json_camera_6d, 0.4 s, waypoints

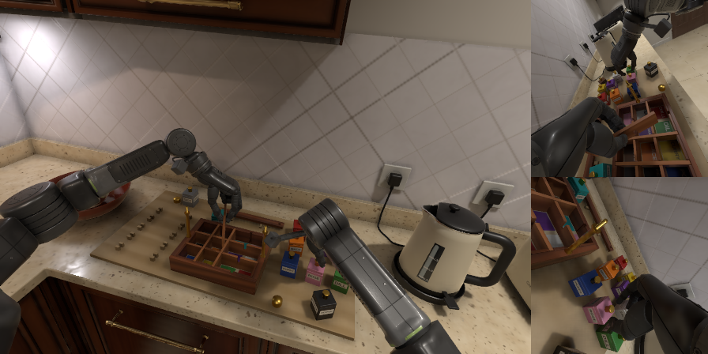R 135 197 680, 26 83 49, -7 -49 87, 14, tips 15 26 124, 15 67 126, 6 43 75, -10 40 66, -21 39 60. L -107 106 721, -3 93 36, -100 0 -8, 2, tips 14 -37 124, 20 -54 125, 5 -54 124, -10 -40 66, -22 -39 60. Base. Camera 588, 8 -87 -49
{"right": {"position": [0.135, 0.197, 0.680], "rotation": [-0.962, 0.261, 0.076, -0.065, -0.493, 0.867], "gripper": 0.014, "thumb": [0.015, 0.026, 0.124], "index": [0.015, 0.067, 0.126], "middle": [0.006, 0.043, 0.075], "ring": [-0.010, 0.040, 0.066], "little": [-0.021, 0.039, 0.060]}, "left": {"position": [-0.107, 0.106, 0.721], "rotation": [0.074, 0.359, -0.930, -0.997, 0.001, -0.079], "gripper": 0.002, "thumb": [0.014, -0.037, 0.124], "index": [0.020, -0.054, 0.125], "middle": [0.005, -0.054, 0.124], "ring": [-0.010, -0.040, 0.066], "little": [-0.022, -0.039, 0.060]}, "base": [0.000, 0.000, 0.000]}

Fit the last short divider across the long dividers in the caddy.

{"right": {"position": [0.134, 0.197, 0.680], "rotation": [-0.963, 0.259, 0.071, -0.069, -0.493, 0.867], "gripper": 0.015, "thumb": [0.016, 0.026, 0.124], "index": [0.015, 0.068, 0.126], "middle": [0.007, 0.043, 0.074], "ring": [-0.010, 0.040, 0.067], "little": [-0.021, 0.039, 0.059]}, "left": {"position": [-0.062, 0.129, 0.693], "rotation": [-0.214, 0.329, -0.920, -0.975, -0.134, 0.179], "gripper": 0.000, "thumb": [0.015, -0.042, 0.122], "index": [0.020, -0.051, 0.124], "middle": [0.005, -0.052, 0.124], "ring": [-0.010, -0.040, 0.066], "little": [-0.021, -0.039, 0.060]}, "base": [-0.001, 0.000, 0.000]}
